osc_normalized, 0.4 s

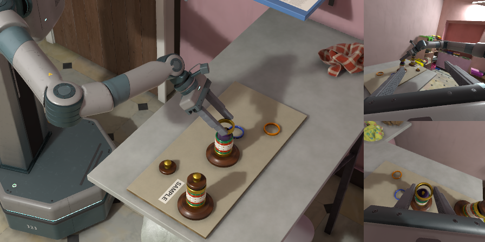R 800 -269 158, 70 -4 -71, -5 -100 0, 57. L 498 148 318, 21 -98 -7, -92 -22 32, 128. Camera 988 -1554 1510, -17 67 -72, 97 26 1

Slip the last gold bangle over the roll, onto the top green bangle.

[0.000, 0.005, -0.135, 0.000, 0.000, 0.000, 0.18, 0.000, 0.000, 0.000, 0.000, 0.000, 0.000, -1.00]
